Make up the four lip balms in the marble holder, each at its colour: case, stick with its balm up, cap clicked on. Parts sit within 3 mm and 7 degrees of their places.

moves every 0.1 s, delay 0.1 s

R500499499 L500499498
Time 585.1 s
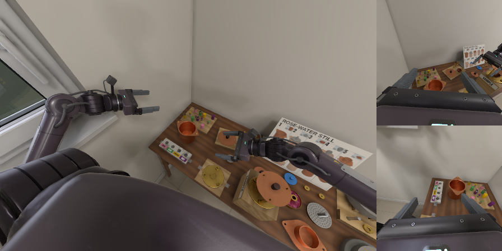C552 R536631323424552540541491591110e622572230 L460595358581534548551501414110e390596256

R504500499500501500500 L502500494500500499500
R510501501499503499500 L503502487501501497500
R518503503497506498500 L506504474501502494500
R526504505496510498500 L510507461502503491500
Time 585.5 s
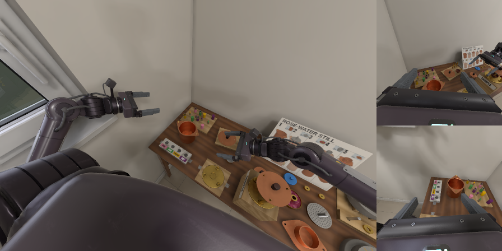C552 R539632323426553542544492589110e623572229 L461596354582531548550499414110e391598252

R532505506495513497500 L513508452502504489500
R536506507494514496500 L514509448502504488500
R538507509494514496500 L515509447502504487500
R541508510493515496500 L515509448502504487500
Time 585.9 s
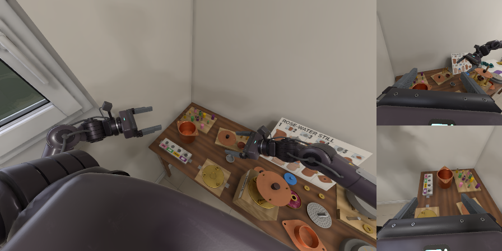C552 R553635328438560550560496580110e624570226 L467600334588516544545494411110e401602232

R542507510493515496500 L514507453502504488500
R543507510494515496500 L512505460502504490500e524491469
R540507509494514496500 L508504470501503493500e522498481
R538507508494514496500 L505502480501502495500e516502490
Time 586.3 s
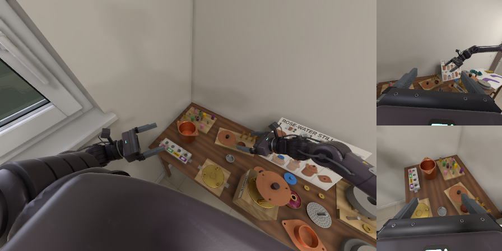C552 R572638332454569556577499564110e624569224 L472603315592499540540489409110e414599213

R534506507494513496500 L502501490e508502496
R529505505495511497500 L500500496500501499500e502502501
R520503503497508498500
R513503501498505498500
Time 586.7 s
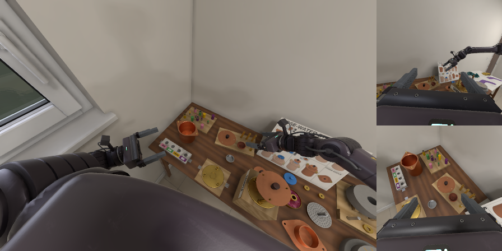C552 R586641335467575557587501549110e624568225 L473603311592496539538489408110e419598209

R507501500
hold
hold
hold
hold
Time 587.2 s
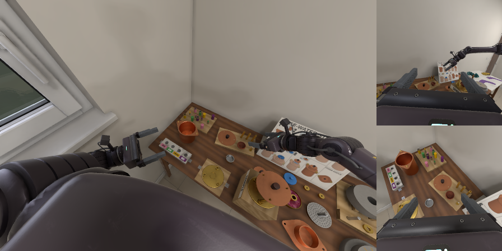C552 R589642336470576557588500547110e624567225 L473603311592496538538489408110e419599209

L499500499
R498498499 L499500498
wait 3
B503499504
B509497514
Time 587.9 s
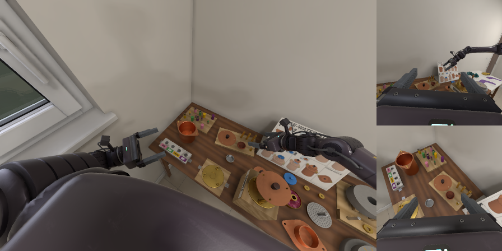C552 R589641336470576557588500547110e624567225 L473603311592496538538489408110e419598209

L499500500 B518495528
R501501501499501500500 B527494542
B535492553
B541490561
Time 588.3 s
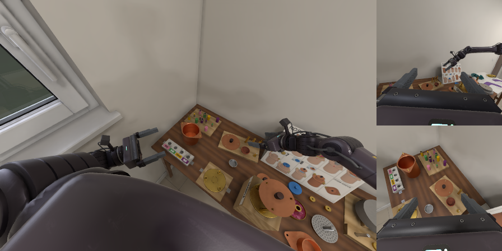C552 R589641336470576557589500546110e625568227 L474603312592496538538489408110e419599211

R500501502 B545490567
B548490572
B548490573
B546490570
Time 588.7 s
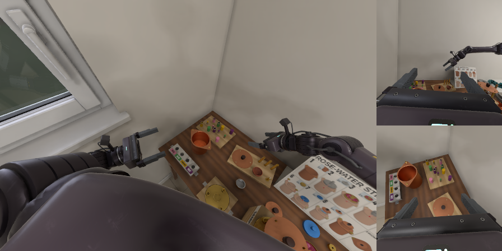C552 R589642336470577557589500546110e624567225 L473603311592496538538489408110e418599210

B542491564
B537492557
B531493548
B523494536
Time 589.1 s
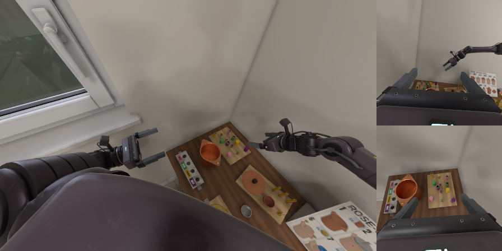C552 R589642335470577557589500546110e624567224 L473603310592496538538489408110e418598208

B514496523
B505498509
hold
hold
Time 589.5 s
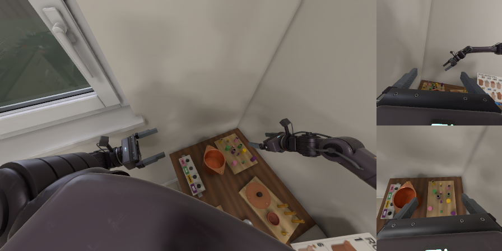C553 R588642334470577557589500546110e624567223 L473603310592496538538489408110e418598207

hold
hold
R500501503
hold
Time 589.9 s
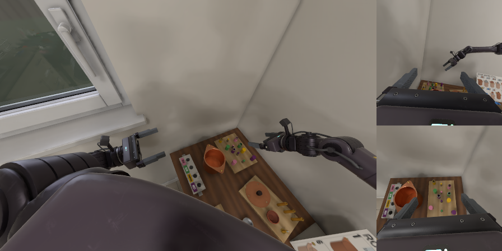C552 R589641336470577557589500546110e625567226 L473603311592496538538489408110e419598210

hold
hold
R499499498
R499503499e500504502 L499503499e500505502
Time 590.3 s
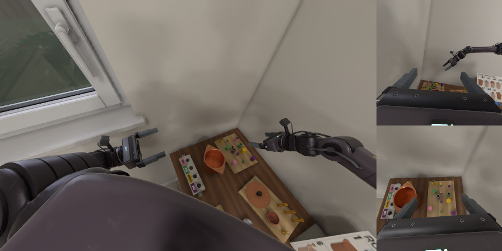C552 R589641335470577557589500546110e624567225 L473603311592496538538489408110e418598209

R499509500e500510502 L500509500e500511502
R499515500e500516501 L500515500e499517501
R499520500e500521501 L499521500e499521501
R499524499e499523501 L499525499e499522501
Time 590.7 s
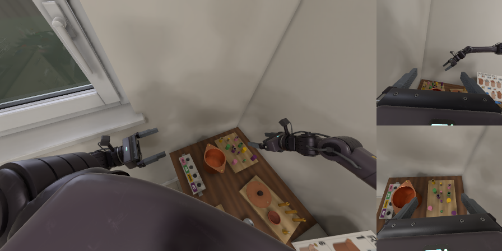C552 R589642336470577557589500546110e624567225 L473603311592496538538489408110e419598209

R500525499e499523501 L499526498e499522502
R500522499e499522501 L499522499e500521501
R499518499e500520501 L499518499e500520501
R499517499e500519501 L499518499e500520501
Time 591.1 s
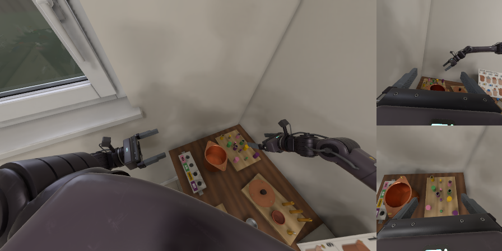C552 R589643336470577557589500546110e624568225 L473605311592496538538489408110e418598209

R499518499e500519501 L499519499e500520501
R499518499e500519501 L499518499e500520501
R499518499e500519501 L499518499e500520501
R500517499e500519501 L499518499e500520501
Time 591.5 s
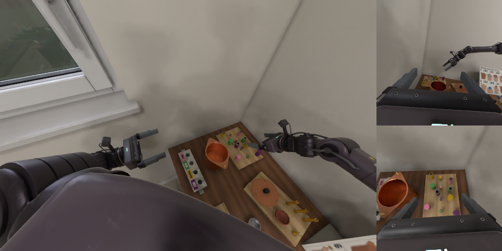C552 R589643336470577557589500546110e624568225 L473605311592496538538489408110e418598209

R500518499e500519501 L500518499e499520501
R499518499e500520501 L500519499e499521501
R499519499e500521501 L499520499e500522501
R500517500e500520501 L499517499e501522501
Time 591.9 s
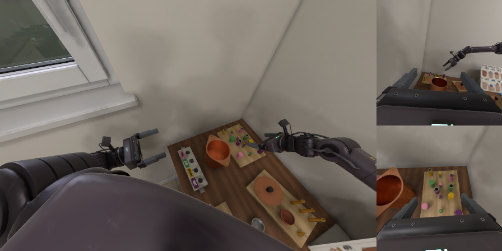C552 R589643335470577557589500546110e624568225 L473605311592496538538489408110e418598209

R500512500e500517500 L499512499e501519500
hold
R499500499
L499500499
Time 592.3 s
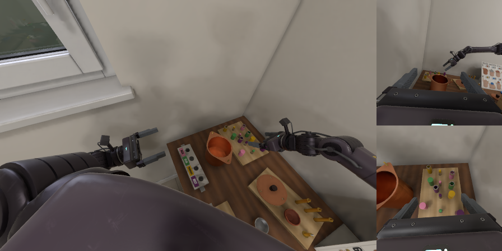C552 R589641336470577557589500546110e624567225 L473603311592496538538489408110e419598209

hold
hold
R500503504500501500460
R500506510500502500460
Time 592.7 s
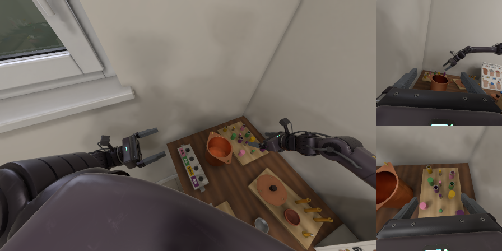C552 R589641336470577557589500546110e624567225 L473603311592496538538489408110e419598209

R501511520501505500460
R502516529501508500500
R503519534501509500460
R503519535502509500460
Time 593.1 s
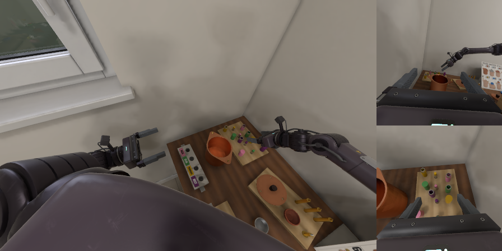C552 R590647344474576559592500539083e622571233 L473603311592496538538489408110e419598209

R503517530502509501467
R502513523501507500500
R502508515501504500500
R501505508501503500500
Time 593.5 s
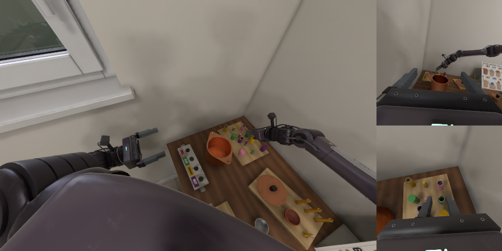C552 R591654358481575563596500528036e616577243 L473603311592496538538489408110e419598209

R500501503
hold
R500499499
hold
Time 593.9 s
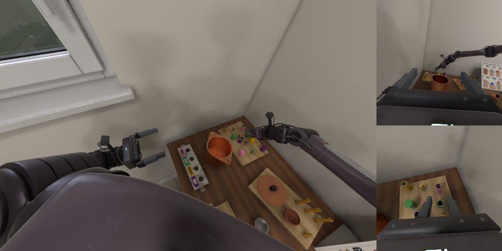C552 R592656360483574565597500525036e614578245 L473603311592496538538489408110e419598209

hold
hold
hold
R500500499
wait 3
R500505499
R499512499
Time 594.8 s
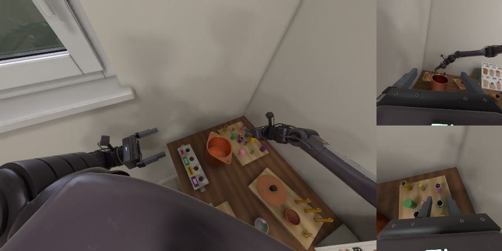C552 R592656360483574565597500525036e614578245 L473603311592496538538489408110e419598209

R499516499
R500515500
R500513499
R499509499500500500485
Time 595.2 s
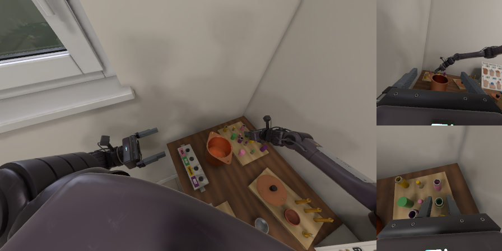C552 R592663360483575564597500525036e612581246 L473603311592496538538489408110e419598209

R500504499
R500502499
hold
hold
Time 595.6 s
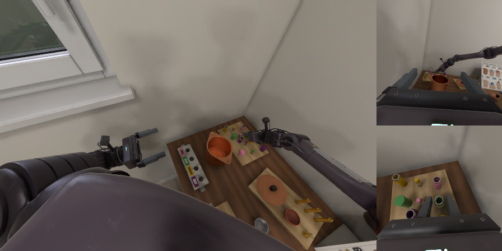C552 R592665360483575564597500525033e612582247 L473603311592496538538489408110e419598209

hold
R500499499500500500495
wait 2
R500492499
R500483499
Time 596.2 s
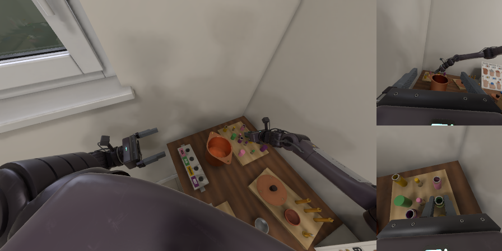C552 R592665360483575564597500525023e611582247 L473603311592496538538489408110e419598209

R499475499
R497472498
R489472494500501500500
R479474489500502500500
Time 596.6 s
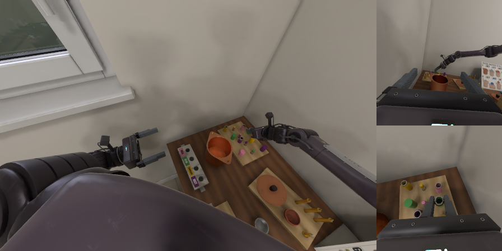C552 R591655360483575565597500525023e614578245 L473603311592496538538489408110e419598209

R469473485500502500500
R462471482500502500500
R459472480500502500500
R458473480500502500500
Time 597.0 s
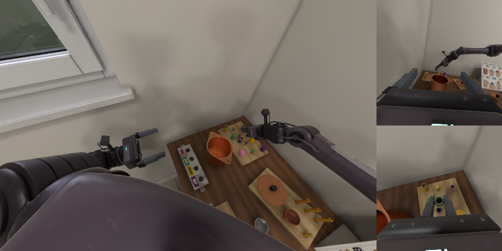C552 R576643353485575565598500522023e618575241 L473603311592496538538489408110e419598209

R457474480500502500500
R456477479500502500500
R455480479500502500500
R454483479500502500500e491499519
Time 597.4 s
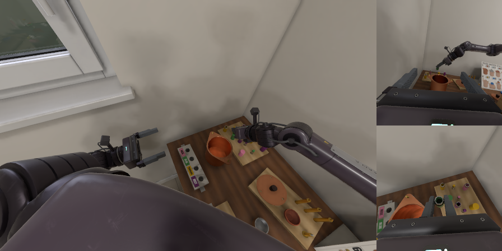C552 R558632344488574566598500518023e618574241 L473603311592496538538489408110e419598209

R452487479500502500500
R451492479
R451499478499501500500
R452505478499502500500
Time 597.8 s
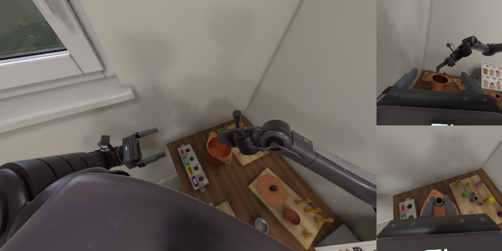C552 R536627335489574566599500516023e613575251 L473603311592496538538489408110e419598209

R454511477500503500500
R457517476500504500500
R463526476500506500500
R469534477500507500500
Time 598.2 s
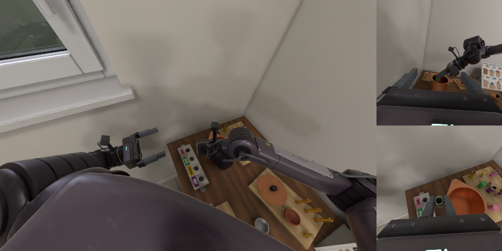C552 R517633325493575566599500511023e599583262 L473603311592496538538489408110e419598209

R476540478500506500500
R482542480500505500500
R487538483500504500500
R491532486
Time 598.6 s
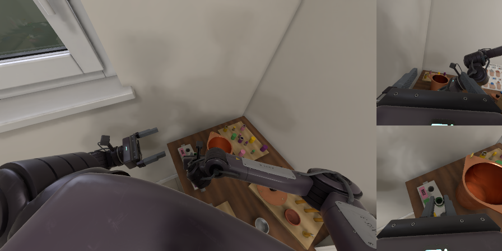C552 R507651317500575566600499501023e589591266 L474603311592496538538489408110e419598209

R494522490
R497514494500500501500
R499506496
hold
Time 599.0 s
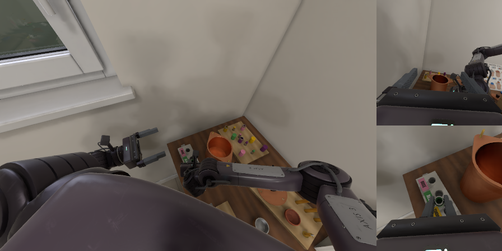C552 R504660313500575567600500500023e585588270 L474603311592496538538489408110e419598209

hold
hold
hold
R501500505
R500501510
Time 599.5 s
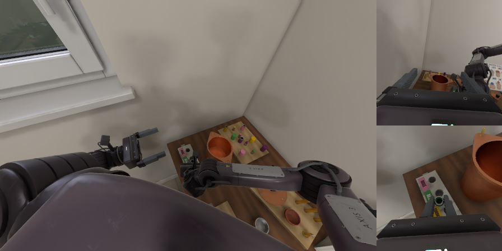C552 R504660313500575566600500500023e585588270 L474603311592496538538489408110e419598209

R500501512
R500501513
R500502510
R500502507
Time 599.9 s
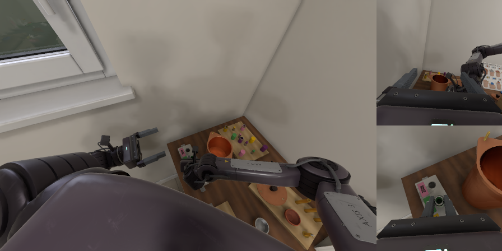C552 R504661319500575566600500500023e584586272 L474603311592496538538489408110e419599209

R500502504
R501502501
R501504499
R501506499
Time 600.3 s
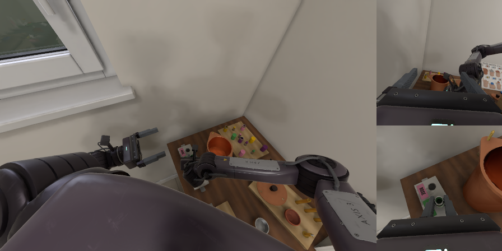C552 R504663321500575566600500500023e583585273 L474603311592496538538489408110e419598209

R500507499
R500509497
R500508497
R500505497
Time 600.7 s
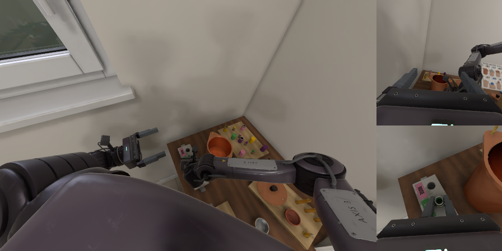C552 R504666321500574567600500500023e582584274 L474603311592496538538488408110e419598209

R500502497
hold
hold
R500502497499500500512
hold
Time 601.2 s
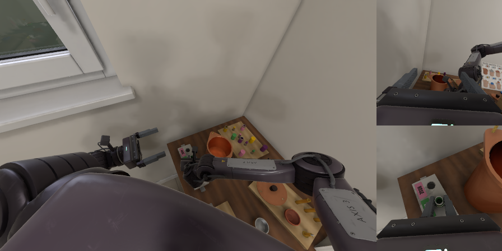C552 R504666322500574567600500500023e581584274 L474603311592496538538489408110e419598209

hold
hold
R501498499
R501492499
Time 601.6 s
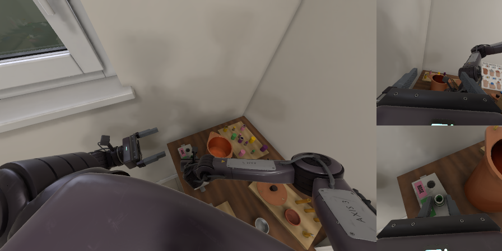C552 R504667321500575566600500500035e581584274 L474603311592496538538489408110e419598209

R501483499
R501471501500498500500
R503461506500495500500
R509456515501491500500
